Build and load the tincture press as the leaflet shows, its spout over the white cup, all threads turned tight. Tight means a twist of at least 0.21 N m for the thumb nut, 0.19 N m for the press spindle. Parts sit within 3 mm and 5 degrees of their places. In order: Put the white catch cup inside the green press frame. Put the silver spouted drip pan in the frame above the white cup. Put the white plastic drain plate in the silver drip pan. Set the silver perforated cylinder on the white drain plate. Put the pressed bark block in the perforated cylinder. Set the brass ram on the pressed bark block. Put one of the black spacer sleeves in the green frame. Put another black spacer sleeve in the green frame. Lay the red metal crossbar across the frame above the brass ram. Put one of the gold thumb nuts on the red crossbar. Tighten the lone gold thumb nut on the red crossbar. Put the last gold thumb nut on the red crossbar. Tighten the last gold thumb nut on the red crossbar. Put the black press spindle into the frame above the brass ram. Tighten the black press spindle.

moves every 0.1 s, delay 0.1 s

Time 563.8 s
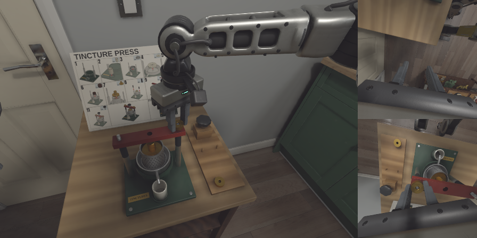C543 R501579332500600500421500438029e572518319 L411576293500600500525500403044e373524232

hold
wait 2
R501500500500507500500
R501500500500518500500
R501500500500534500500
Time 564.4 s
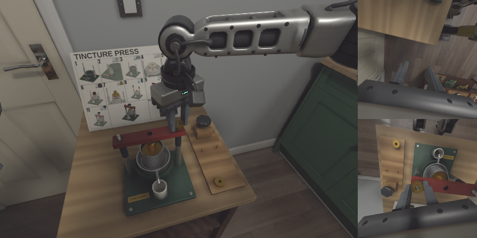C543 R501579332500600500416500445029e572518319 L411576293500600500525500403044e373524232

R501500500500547499500
R501500500500553499500
R501500500500554500500
R501500500500554500500e499493499
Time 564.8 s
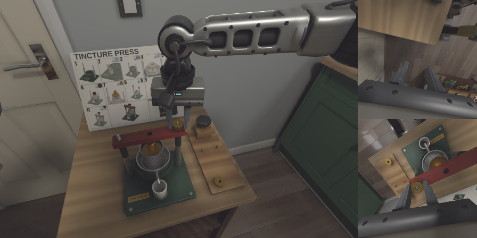C543 R501579332500600500401500511029e571517319 L411576293500600500525500403044e373524232

R500500500500554500500
R500500500500554500500
R500500500500554500500
R500500500500555500500
